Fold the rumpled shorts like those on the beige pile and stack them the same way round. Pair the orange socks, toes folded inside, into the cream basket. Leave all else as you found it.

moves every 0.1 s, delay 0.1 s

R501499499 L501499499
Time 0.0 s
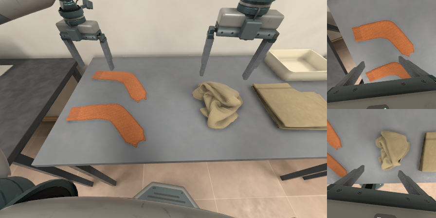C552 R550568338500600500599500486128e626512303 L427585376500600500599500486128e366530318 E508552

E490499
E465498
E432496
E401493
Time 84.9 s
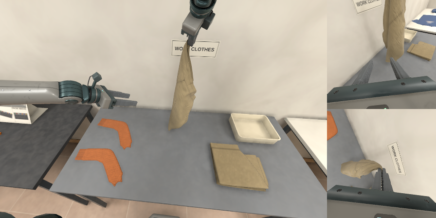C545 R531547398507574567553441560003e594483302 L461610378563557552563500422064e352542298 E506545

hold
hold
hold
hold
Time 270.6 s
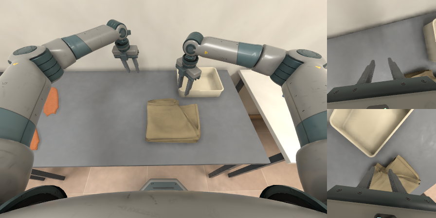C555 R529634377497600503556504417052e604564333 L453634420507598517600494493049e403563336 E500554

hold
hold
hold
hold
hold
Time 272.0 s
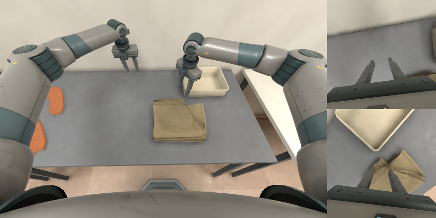C555 R529634377498600504557505418052e606564333 L452634421506598518600495497052e404562336 E500554

B496541498
B496545498
B496549497
B495553497
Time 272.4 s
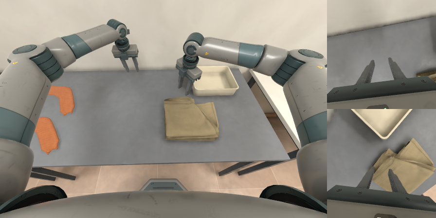C555 R529634377498600504557505418052e607564333 L452634421506598518600495497052e405562336 E500554

B495557497
B495560497
B494563497
B494566497
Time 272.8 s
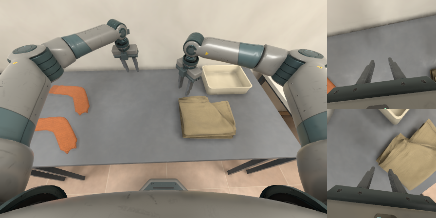C555 R529634377498600504557505418052e608564333 L452634421506598518600495497052e406562336 E500554

B494568497
B494570496
R499499499 B494571496
B494572496
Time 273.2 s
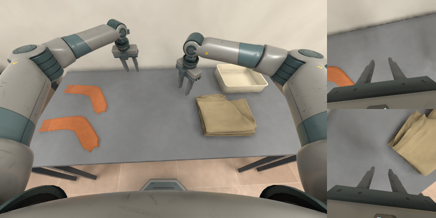C555 R529634377498600504557505418052e609564333 L452634421506598518600495497052e406562336 E500554

B494572497
B493573497
B493573496
B494572496
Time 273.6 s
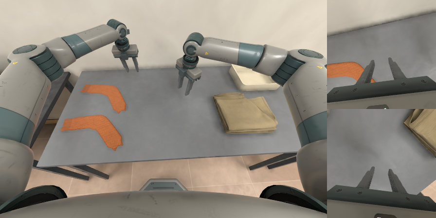C555 R529634376498600504557505418052e609564333 L452634421506598518600495497052e407562336 E500554

B494571496
B494570496
B494568496
B494565497
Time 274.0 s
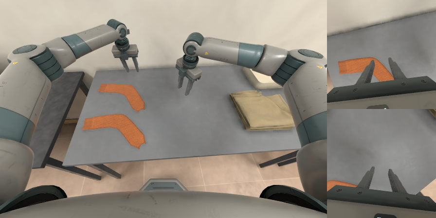C555 R529634377498600504557505418052e609564333 L452634421506598518600495497052e407562336 E500554

B494563497
B495560497
B495557497
B495553498
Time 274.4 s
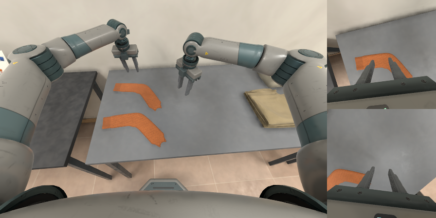C555 R529634377498600504557505418052e608564333 L452634421506598518600494497052e406562336 E500554

B496550498
B496546497
B496541497
B497536498
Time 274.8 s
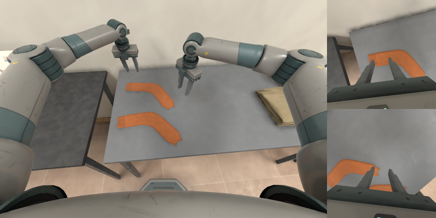C555 R529634377498600504557505418052e608564333 L452634421506598518600494497052e406562336 E500554

B497531499
B498526499
B498521499
B499517499
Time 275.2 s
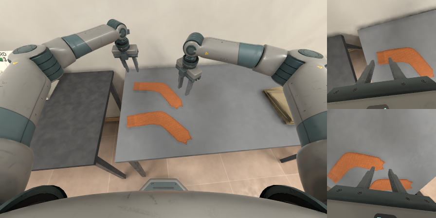C555 R529634377498600504557505418052e607564333 L452634421506598518600494497052e405562336 E500554

B499511499
B499505500
hold
hold
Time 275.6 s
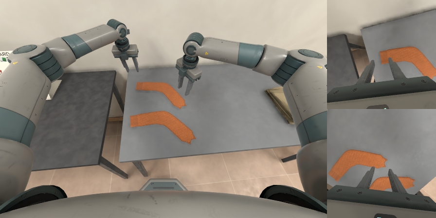C555 R529634377498600504557505418052e606564332 L452634421506598518600494497052e404562336 E500554

hold
hold
hold
R500515499500501500500 L501515498499500500497
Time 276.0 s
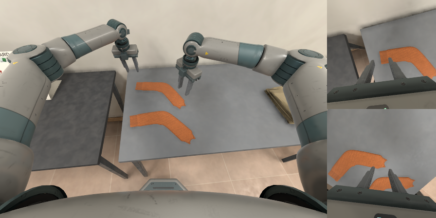C555 R529634377498600504557505418052e605564332 L452634421506598518600495497052e403562336 E500554

R500531499500502500500 L503531498499499500500
R501544499500502500500 L505544498498499500500
R501547499500502500500 L505547498498499500500
R501548499501502501500 L505547498498499500500
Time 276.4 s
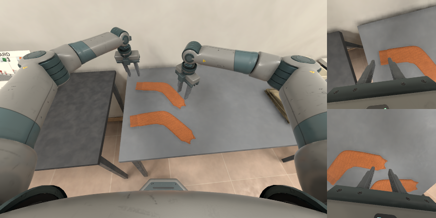C555 R529645377498600504555504417052e604569332 L453645421506599516600494498049e405567336 E500554

R500545499501503501500 L505545497498499500500
R500536499 L503536498499499500497
R500527499 L502526498e516513501
R500519499 L500519499
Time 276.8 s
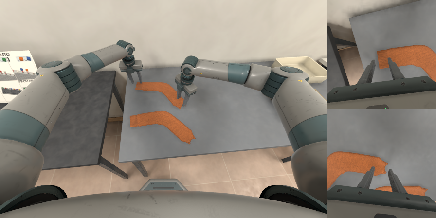C555 R529660377497600504553505415052e603577330 L454660420506599513600494499046e411576336 E500554

R500516499 L500514498
R500510499 L500509498
hold
L500501499
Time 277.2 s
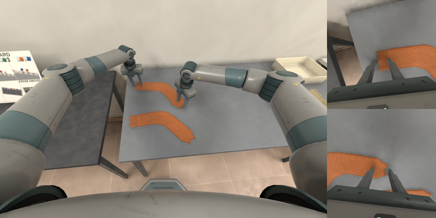C555 R529665377497600505553505415052e602581330 L454665420506599514600494499046e413578336 E500554

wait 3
R500499499
R500500499 L500499498
L500500498
R500501499
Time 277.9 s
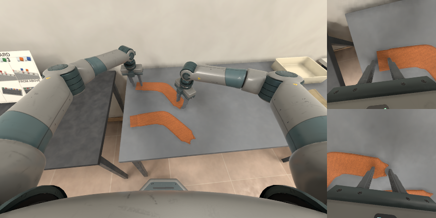C555 R529665377497600505553505415052e602581330 L455665420506599514600494499046e414579336 E500554

R500501499 L500500499
R501501499 L500500499
R501501499 L500501499
hold
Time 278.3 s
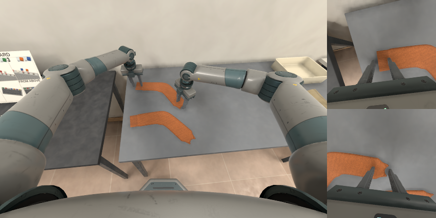C555 R529666377497600505553505415052e602582330 L455666420506599514600494499046e414579336 E500554

R500501499 L500500498
R500501499 L500500498
R500501499
R500501499 L500501499
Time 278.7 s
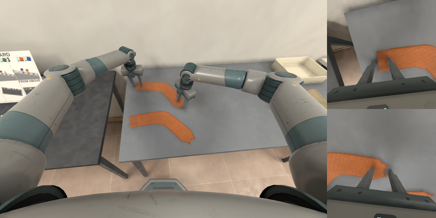C555 R529667377497600505553505415052e602582329 L455666420506599514600494499046e414579336 E500554

hold
R500501499
L501500498
R500501499 L500500498500500501500
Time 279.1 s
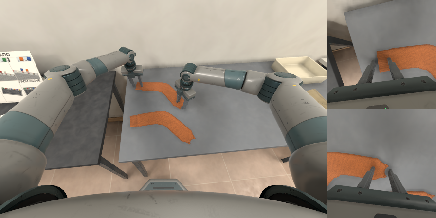C555 R529667377497600505553505415052e602582329 L454667420506599514600494499046e414580336 E500554

L500501498
R500501499
L500501499
hold
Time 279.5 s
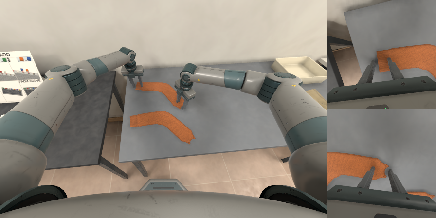C555 R529668377497600505553505415052e602582330 L454667420505599514600495499046e415580336 E500554

hold
R500499499 L500499499
hold
hold
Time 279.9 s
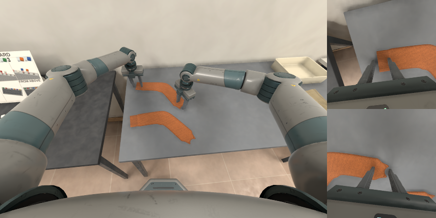C555 R529668377497600505553505415052e602582330 L454667420505599513600496499046e415580336 E500554

hold
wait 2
R500500500500500500495 L501499498501501499497
R499501501500499500491 L502500498501501498493
R499501502 L503500498
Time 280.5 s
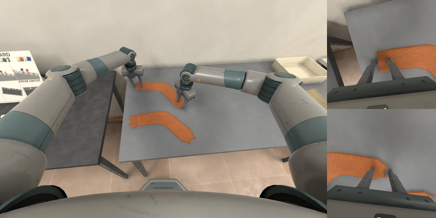C555 R529668377497600505553505415048e602582329 L454667420505599514600495499046e415580336 E500554

R498501502501500500495 L503500499501500499496
R498501503 L504500499
R498501503501500501495 L504500499500500499496
R497501503 L504500499
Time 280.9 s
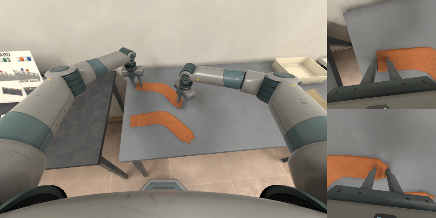C555 R529668378497600505553505416039e601582330 L455667421506599515600494499036e414580336 E500554

R498501503501500501495 L504500499500500498496
R498501503 L504500499
R498501502501500500495 L503500499500500499496
R498501503 L504500499500500499500
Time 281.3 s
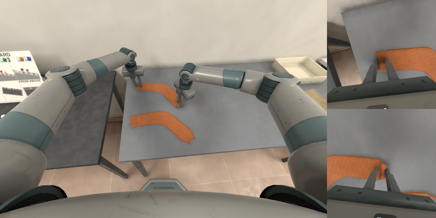C555 R528668379497600505553506416029e601583330 L456667421507599515600493499028e414580336 E500554

R498501503501500501495 L504500499500500499496
R498501503 L504500499
R498501502501500501496 L503500499500500499496
R498501502 L504500499
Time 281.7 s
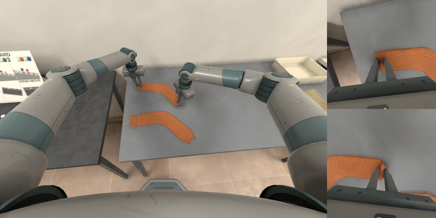C555 R528668380496600506553507416020e600583330 L457667420508599514600492499020e415581336 E500554

R499501502501500500493 L503500499500500499492
R498501502 L504500499501500499492
R499501502501500500497 L503500499501500500495
L502500499500500500500
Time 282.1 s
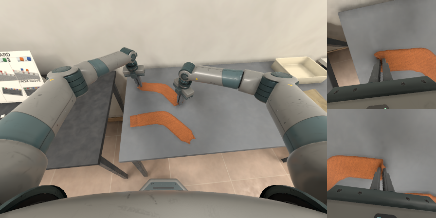C555 R527668381496600507553508416008e600583331 L459667421509599514600491499008e415581336 E500554

R500501500500500500497 L501500499
hold
hold
hold
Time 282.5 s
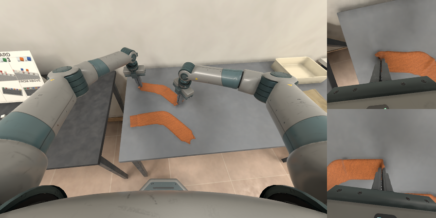C555 R527668381496600507553508416003e599583331 L459667421509599514600491499004e416581336 E500554

R500499500 L500498498
R500496499 L500495498
R500493499500501500500 L500492498
R500489498 L500489497500499500500
R501485497501500501500 L501485495
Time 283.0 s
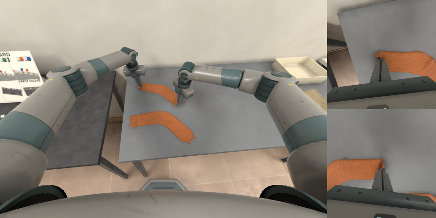C555 R527667381496600507553508416003e599582330 L459666420509599514600491499004e415580336 E500554

R502482496 L502482492499499500500
R503479495500499501500 L502479491499499500500
R503477494500499500500 L503477489499499500500
R503476493500498500500 L504476488499498500500
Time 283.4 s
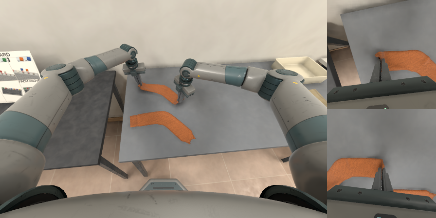C555 R527661380495600508553509416003e602580330 L460661418509599514600491500004e412578336 E500554

R503476492 L504476486
R504476491500498500500 L504475485498498499500e491487500
R505475491500498500500 L506475483498498499500
R505474490500497500500 L507474481498498499500
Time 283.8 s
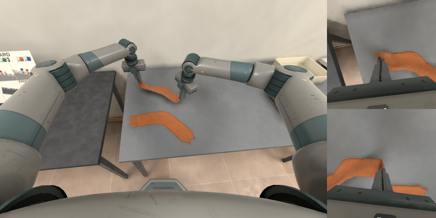C555 R528654378495600508555510417003e605575330 L461653414509599513600491502004e407574335 E500554

R505474489500497500500 L507474479498498499500
R506474488500497500500 L507474478498497499500
R506474488501497501500 L507474479497497499500
R506476487500497501500 L507475479497497499500
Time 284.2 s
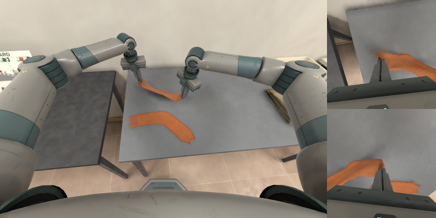C555 R530645375494599508557510419003e609571329 L464644408510599511599490505004e402569335 E500554

R507478487500497500500 L507478478
R507482486500497500500 L507483477498497499500
R508486485501496500500 L506487476498497499500
R509491483501496501500 L507490475497496498500
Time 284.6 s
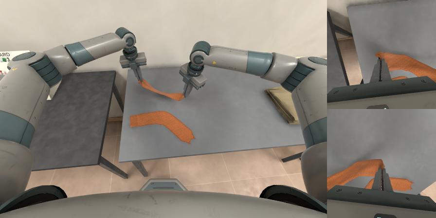C555 R532638371493599509560511421003e613567328 L466637402510599509599489508004e399566334 E500554

R510493483501496501500 L507492474497496498500e494497498
R511495483500496501500 L507494473497496498500
R510495483500496500500 L507495474497497499500
R510495483500496500500 L507496474497497499500
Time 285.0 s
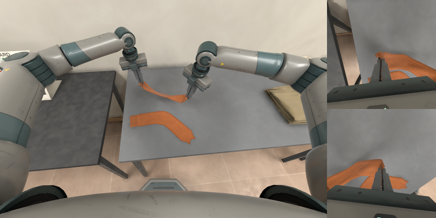C555 R536635365492599510564513424003e619566324 L468634392512599507598487513004e395565332 E500554

R510495483501496500500 L506495474497497499500
R511495483501496501500 L506495474498496498500
R510495483500496501500 L506495475498497498500
R507496488 L505496482498498499500
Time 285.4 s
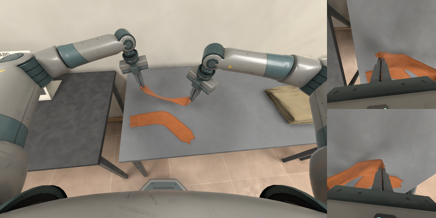C555 R539633360491599510567514427003e624565321 L471633384513599504598487518004e393566331 E500554

hold
hold
hold
R500499499501500500500
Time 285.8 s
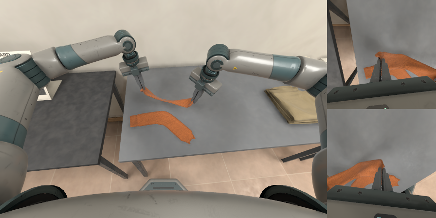C555 R541632357490599509569514429003e626565319 L472632380514599503597486519003e392566331 E500554

hold
hold
hold
hold
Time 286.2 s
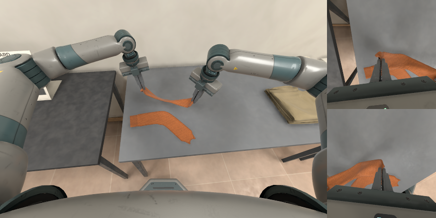C555 R541632357490599510569514429003e627565319 L472632380514599503597486519003e392566331 E500554

hold
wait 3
R496502488500500499500 L496502488500499501500
R492506477499500498500 L493506477500499502500
R489509469499499498500 L490510469500499502500
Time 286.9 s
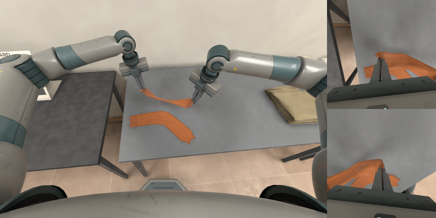C555 R540633355490599510569514429003e626565319 L471633378513599503597487520003e391566330 E500554

R489511467499499498500 L490511467499500502500e487504492
R490513469 L490513469
R490516471499500499500e494510503 L492516471499500501500
R491518473 L492518473
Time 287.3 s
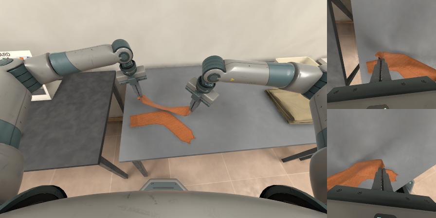C555 R537637345493599509569512429003e625568320 L468637368511599503597489520003e386567327 E500554

R492520475 L492520475
R492521477 L493521477
R493522479 L493522479
R494523481 L494522481
